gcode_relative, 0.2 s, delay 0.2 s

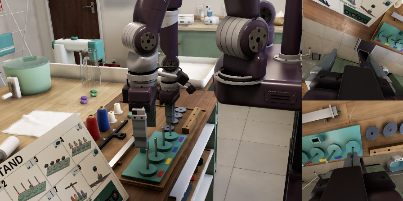R 333 -26 105, 0 0 -100, 0 -100 0, 7. L 244 412 283, 0 -1 -100, 18 -98 1, 94. Base. Camera -40 1059 650, 35 -86 -38, -93 -36 -4

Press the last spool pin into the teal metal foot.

T1 G91 G1 X-0.1 Y-0.5 Z-7.9 A0.0 B0.0 C0.0 S0.0
